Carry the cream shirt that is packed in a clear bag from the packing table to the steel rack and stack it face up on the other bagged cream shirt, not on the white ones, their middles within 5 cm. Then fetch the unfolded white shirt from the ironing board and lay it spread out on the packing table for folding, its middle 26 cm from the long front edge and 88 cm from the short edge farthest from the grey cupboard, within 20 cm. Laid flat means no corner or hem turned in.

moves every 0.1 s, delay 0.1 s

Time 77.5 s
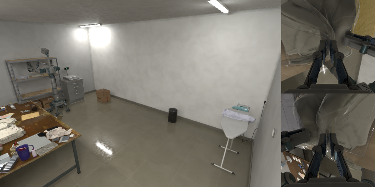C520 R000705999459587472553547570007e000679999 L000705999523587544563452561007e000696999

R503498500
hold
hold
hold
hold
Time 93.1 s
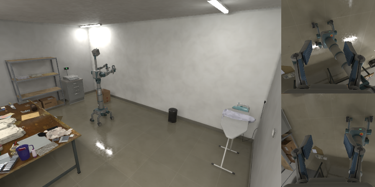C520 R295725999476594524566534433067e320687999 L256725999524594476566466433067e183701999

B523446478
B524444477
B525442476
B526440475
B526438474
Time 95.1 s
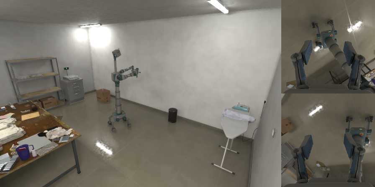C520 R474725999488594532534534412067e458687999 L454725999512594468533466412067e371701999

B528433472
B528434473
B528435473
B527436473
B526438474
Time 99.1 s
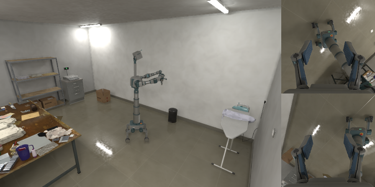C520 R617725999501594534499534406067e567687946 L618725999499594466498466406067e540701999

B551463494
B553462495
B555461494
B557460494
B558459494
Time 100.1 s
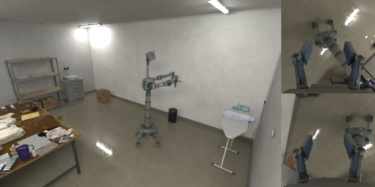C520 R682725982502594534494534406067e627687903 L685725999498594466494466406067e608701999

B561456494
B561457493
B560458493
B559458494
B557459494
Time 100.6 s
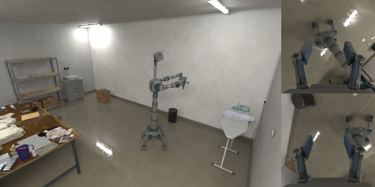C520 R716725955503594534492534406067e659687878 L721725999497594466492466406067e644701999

B556460494
B555461494
B553462494
B550464495
B548466495
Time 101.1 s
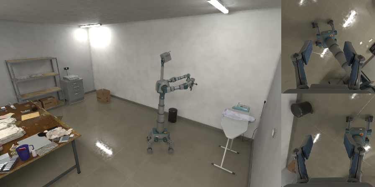C520 R746725931504594534490534407067e688687854 L752725986496594466490466407067e677701999

B545468495
B542470495
B540472496
B537474496
B533477496
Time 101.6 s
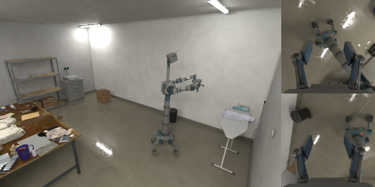C520 R769725911504594534488534407067e711687835 L776725966496594466488466407067e702701999

B529479497
B526482498
B522485498
B518487498
B514490498
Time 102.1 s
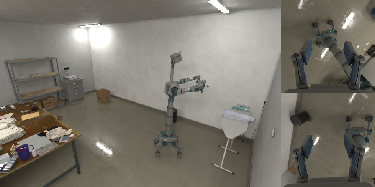C520 R784725898505594534487534407067e725687823 L791725953495594466487466407067e718701988

B510493499
B506496499
hold
hold
R497498500 L497499500500499500500
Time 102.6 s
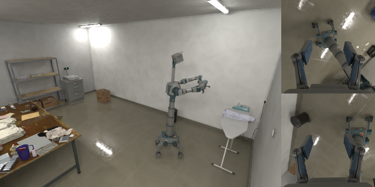C520 R787725895505594534487534407067e730687819 L795725950495594466487466407067e723701984

R497498497500499498500 L499503495499495501500
R497497492501498496500 L501509489498490503500
R496495484502497492500 L503516479497482506500
R494493478502496489500 L504523471495474509497
R491491474502494486500 L504529464492466512500
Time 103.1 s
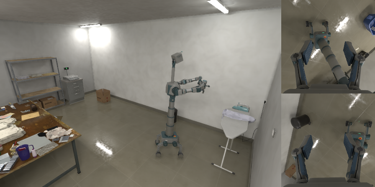C520 R786724892512593535493536407067e729687812 L796731945496592462509462408067e724704984

R489490473502493484497 L503532460490462514500
R489490473503493484500 L503532458488461517500
R490490473503494484500 L502530457487461518500
R490490473502494484500 L502528458485461519500
R490490474502493484500 L502526458483461521497
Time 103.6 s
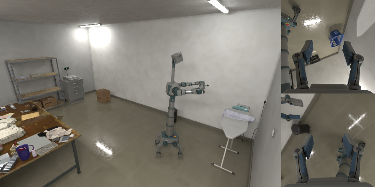C520 R782719878535584542516538409064e723686788 L799748923503583444575462447064e724717982

R490489475503493483500 L501524459481462523500
R490489474503493483500 L500521459479463523500
R490490473502493484497 L500517461478464525500
R490490473502493484500 L501514463476464526497
R491490474503493483500 L502511466474465527500
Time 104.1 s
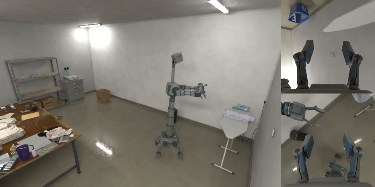C520 R778714864554568550539533414061e712690768 L800760902516562423598498519059e720732980

R490490474503493483500 L502509469472467528500
R490490474502493483500 L502506474470468529500
R490489474502494483500e470509475 L503504478467469530500
R490489474503494484500 L504503484465470530500
R490489474503493484497 L504502490464470529496
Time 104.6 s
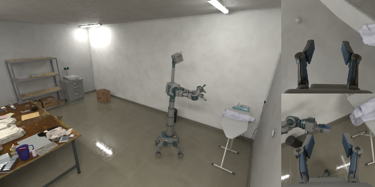C520 R773709849566546560558521421061e696697752 L802765887540532414556566550058e714746978

R491489474503493483500 L504501497462471529500
R491489475503494483500 L503502504460472528496
R491490478502494485500 L502503512458473526500
R493491482502495487500 L501504519456473524500e481524494
R495494488502497491500 L498508526455472522500e470539484
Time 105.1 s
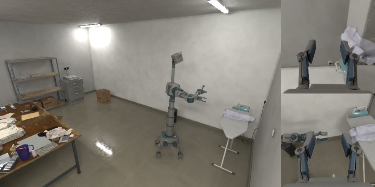C520 R769704835568523570571505430058e677701741 L804767889573503432493600496053e707754979

R497496493501498494500 L495511533455472520500e462545477
R498497497 L490514540454471516500e455547471
L485518546454469513496
L477522552455467510500
L469524556457466506500
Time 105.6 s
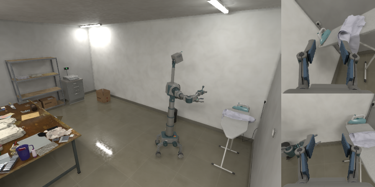C520 R768703832567517572573500432058e672702739 L800775909598494482489556418050e686775969

L464524553462467503500e454525462
L464521546469470500500e463516468
L471515534479478499500
L480509523488485499500
L490504512495492499500
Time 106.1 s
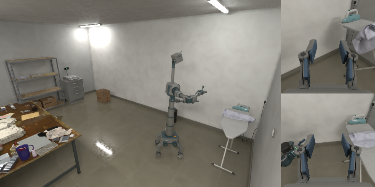C520 R768703832567517572573500432058e672702739 L783787932595503533532503405049e663787953

L496500504
L499498502500499500500
hold
hold
hold
hold
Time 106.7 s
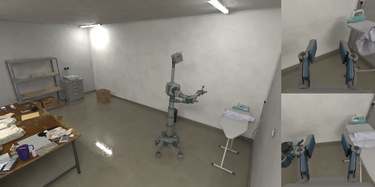C520 R768703832567517572573500432058e672702739 L782787933593503537537500407049e661788950

R498498503 L500499502
R499498505 L501499503
hold
hold
hold
hold
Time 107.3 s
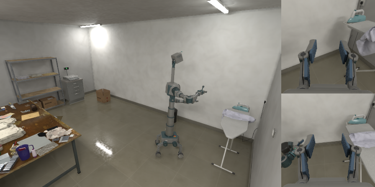C520 R768703833567517572573500432058e673702740 L782787934593503537537500407049e661788950

R498500502 L499500501
R499503502e502507501 L499503501e499505494
R499507502e502515501 L499507501e497511490
R499511502e502521501 L499512501e497516490
R498515501e502525501 L499515501e498519491
R498519502e502528501 L499519501e498521491
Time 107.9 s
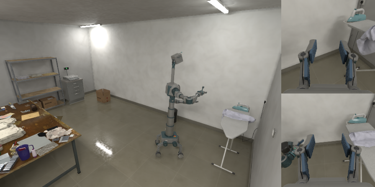C520 R768706833567517572573501432058e673708740 L782791934593503537537500407049e660792948

R499522502e502529501 L499523501e498522492
R499524502e502529501 L499525501e498522492
R499523502e501528501 L499523500e499522493
R498520502e502526501 L499520501e499521494
R498519502e502525501 L499519502e499521495
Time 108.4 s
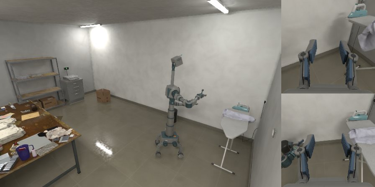C520 R768719833567517572573501432058e674723740 L782804934593503537537500407049e658804944

R499519502e502525501 L499519501e500521495
R499518502e502525501 L498518500e500521496
R499519502e502525501 L499519501e500521496
R499519502e502524501 L499519501e500521496
R499519502e502525501 L499520501e500521495
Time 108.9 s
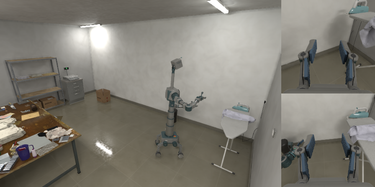C520 R768731833567517572573501432058e674736740 L782815934593503537537500407049e657815941

R499519502e502525501 L499519501e500521495
R498520502e501525501 L499521501e500521496
R498519501e501524500 L499520501e500521496
R499520501e502525501 L499520501e500521496
R499519502e502525501 L499519501e500521496
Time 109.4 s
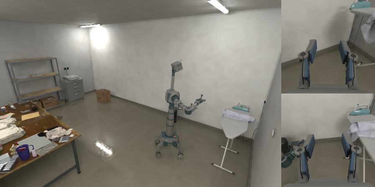C520 R768742833567517572573501432058e674749740 L782827934593503537537500407049e656827939

R499519502e502525501 L499519501e500521496
R499519502e502525501 L499520501e500521496
R499518502e502524501 L499519501e500521496
R499519502e502525500 L499520501e500521495
R498519502e502525500 L499519501e500521495
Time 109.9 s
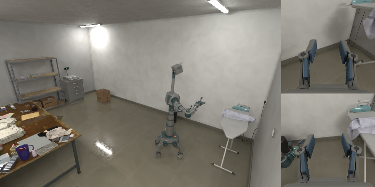C520 R768753833567517572573501432058e675763740 L782838934593503537537500407049e656838937

R499519501e502526500 L499519500e500521496
R499519501e502526501 L499519501e500521495
R499519502e503526501 L499519501499500500500e500521495
R499518502e503526501 L499519501e500521494
R499517502e503527501 L499517501e500521494
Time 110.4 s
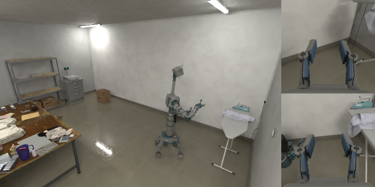C520 R768765833567517572573501432058e676776740 L782849934593504537537500407049e655849935

R498514502e504526501 L499514500e500521494
R498510502e504523501 L500510500e501518493
R498505501e504517502 L500505501e501511493
R498501501499500499500e502510502 Le500504494
hold
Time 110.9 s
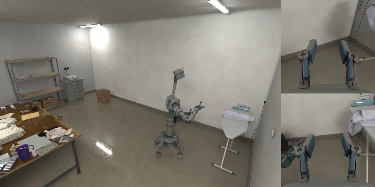C520 R768772833567517572573501432058e678788741 L782857934593504537537500407049e654859932

R499499502
hold
hold
B501499500
B504498500
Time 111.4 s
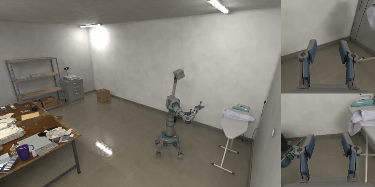C520 R768772833568517572573500431058e678789741 L782857934593504537537500407049e654859931

B510494500
B518489500
B526483501
B534479501
B541475501
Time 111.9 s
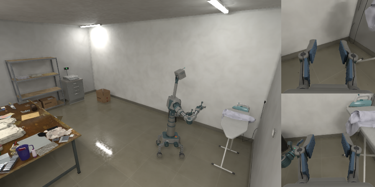C520 R775772830568518572573499431058e685789736 L789857930593504537537499407049e661859926

B546472501
B550470501
B554468501
B557466501
B559464501
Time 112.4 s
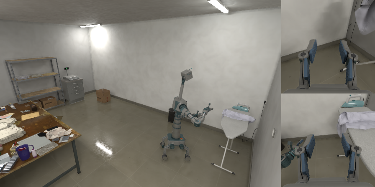C520 R800772812567517572573500432058e710789719 L813857913593504538538500407049e686859909

B560464501
B559464501
B557465501
B554467501
B551469501
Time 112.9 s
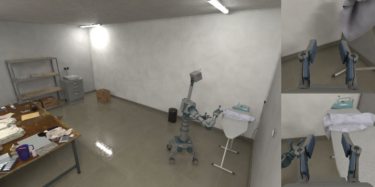C520 R831772791567517572573500432058e741789698 L844857892592504538538500408049e716859888

B546472501
B540476501
B533480500
B526484500
R497497503500500500500 B519489500
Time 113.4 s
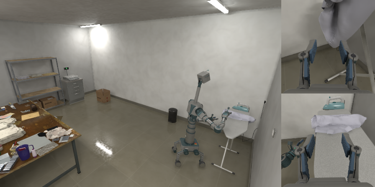C520 R854773776567517573574500432058e765789683 L867857877592504538538500408049e739859873

B511494500
hold
hold
R497498503
hold
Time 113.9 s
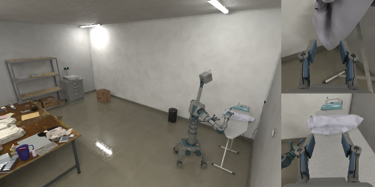C520 R859772773567517573574500432058e771789680 L872857874592504538538500408049e744859870

hold
hold
hold
hold
hold
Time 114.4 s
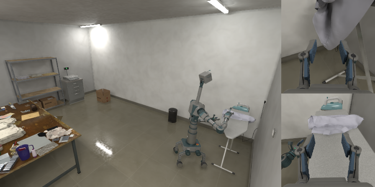C520 R859772773567517573574500432058e770789680 L872857874592504538538500408049e744859870

L502502497
L506505492
L514510487
L521513485
L527512487
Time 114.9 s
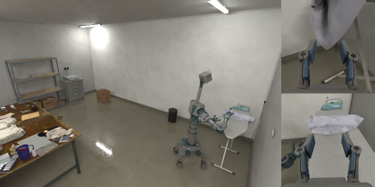C520 R859772773567517573574500432058e770789680 L876860871592504538538500408049e748859868

L531510492500501500500
L531506500
L528502508
L522499513
L517499515500500501482
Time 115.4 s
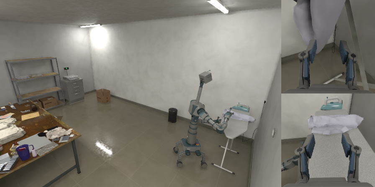C520 R859772773567517573574500432058e770789680 L892865868592503538538500408049e764857867

L512499512
L509499509500501500464
L505498506
hold
hold
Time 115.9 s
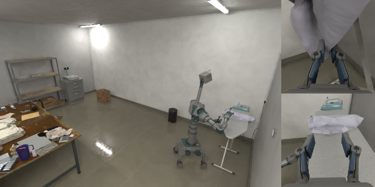C520 R859772773567517573574500432058e770789680 L899865873593503537537500407007e771856870

hold
L499499501499500500495
hold
hold
hold
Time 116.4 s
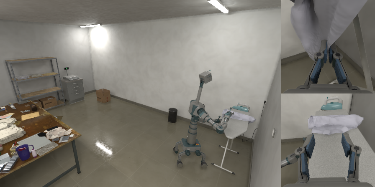C520 R859772773567517573574500432058e770789680 L899865874593504537537500407002e771856870

hold
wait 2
L497494502502500502500
L495487504504500504500
L492477506507501506500
L489469509511501508500
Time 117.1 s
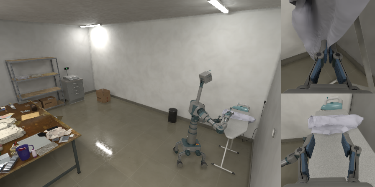C520 R859772773567517573574500432058e770789680 L898863874593505537537504407002e769856869

L486461512514501511500e494502512
L485457513516502513500e500501523
L487457512518503514500e506499529
L490459509519504514500e513496530
L495462505520506514500
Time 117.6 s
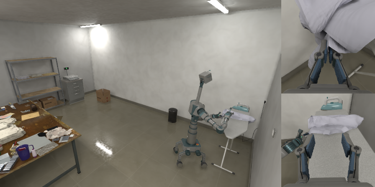C520 R859772773567517573574500432058e770789680 L891843879592515536530535411002e767857877

L499465501521508515500
L503468499522509515500
L505469498522510515500
L505469497522510515500
L504469497522510516500
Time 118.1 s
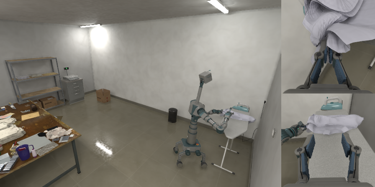C520 R859772773567517573574500432058e770789680 L891825879591527531503571430002e780851892

L504470497521510516500
L504470497521510515500
L504469497522510515500
L504469497522510516500
L504469498521510516500
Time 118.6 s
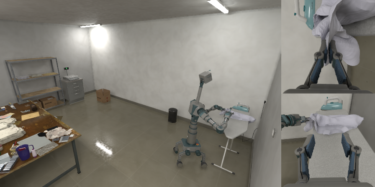C520 R859772773567517573574500432058e770789680 L894810877587540529470589466002e798837900

L504469497521510515500
L504469497521510515500
L503469497521510515500
L503468497521510515500
L502466496520510515500
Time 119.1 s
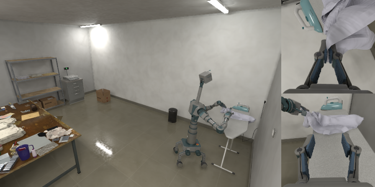C520 R859772773567517573574500432058e770789680 L896794874579552533442581510002e815818901

L498461494518509513500
L495456489516508510500e520446504
L492455488513507508500e514422523
L490455491509505507500e506414526
L488455492507505507500e501422512
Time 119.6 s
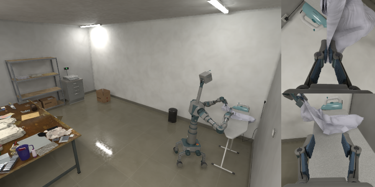C520 R859773773567517573574500432058e770789680 L896774869572556540431557544002e826789904

L487449487508506507500e497424500
L485441483510506507500e493423490
L483435481511506507500e489426481
L483434481511507508500e483430477
L483434481511507508500e477432473
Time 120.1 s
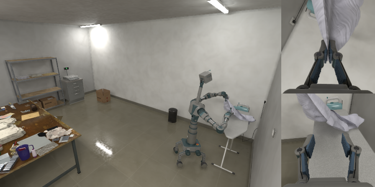C520 R859772773567517573574500432058e770789680 L889746861569558544430538560002e823747903

L483434482511507507500e471435469
L483434482512507507500e466440463
L483435481512507507500e464449457
L484440483510507506500e469462456
L486449485509506505500e477478458
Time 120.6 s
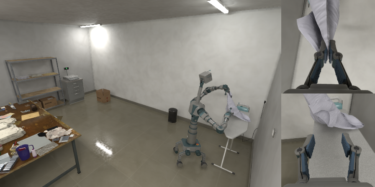C520 R859772773567517573574500432058e770789680 L882712850565559548434512574002e807713885

L490463490507505503500
L494477495505503501500
L497488499
L498495501501500500500
hold
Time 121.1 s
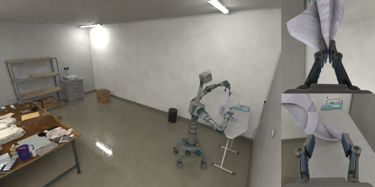C520 R859772773567517573574500432058e770789680 L877695845565557550439500579002e799706871

hold
hold
hold
L498499503
hold
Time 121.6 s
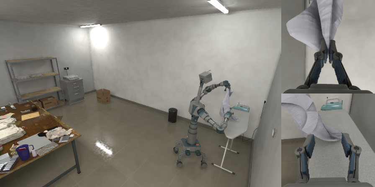C520 R859772773567517573574500432058e770789680 L878694845565557550439499579002e799706870

hold
hold
L498499501
hold
hold
